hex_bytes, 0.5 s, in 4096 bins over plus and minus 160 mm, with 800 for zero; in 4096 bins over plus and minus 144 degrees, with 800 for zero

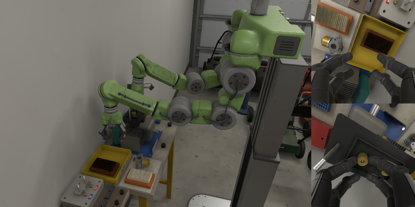R -113 694 1123, -15 99 -4, 24 0 -97, 17, tips 18 -16 147, 18 16 147, -18 13 147, -18 -14 146. L -193 718 888, 0 100 0, -100 0 -8, 45, tips 18 33 147, 18 -28 147, -18 -26 147, -18 26 147. Base. Camera 1771, 0 51 86, 100 0 0

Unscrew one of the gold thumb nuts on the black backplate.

83D88C7FD7A28005ADFFF8018E879A8006E07638006DD7638009237637AC6C65D580080199CCCE80079D7F38008437EB8008517EB8007AD7EB800800800
